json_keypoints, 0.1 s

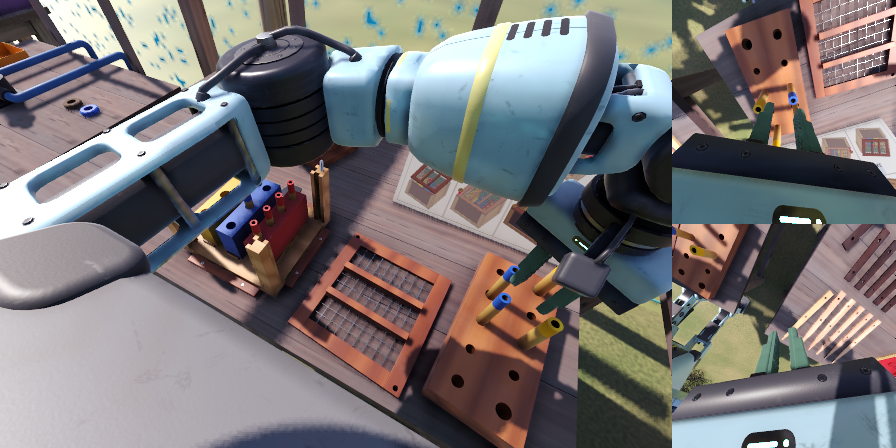R 438 -364 301, -1 0 -100, 72 -70 -1, 14. L 434 -93 167, 0 1 -100, 57 82 1, 29. Base. Head 29 52. Camera 188 36 483, 55 30 -78, 48 -88 0
{"right": {"points": [439.1, -364.5, 421.5, 426.1, -352.4, 301.6, 450.6, -376.3, 301.4]}, "left": {"points": [434.9, -94.3, 286.7, 448.1, -72.8, 166.8, 420.4, -112.9, 166.5]}, "base": [0.0, 0.0, 0.000], "head": [0.500, 0.899]}

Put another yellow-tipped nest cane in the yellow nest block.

{"right": {"points": [438.7, -364.1, 421.7, 425.8, -352.0, 301.7, 450.4, -375.9, 301.6]}, "left": {"points": [430.8, -128.7, 280.7, 444.7, -107.8, 160.8, 416.4, -147.4, 160.5]}, "base": [0.1, 0.1, 0.000]}
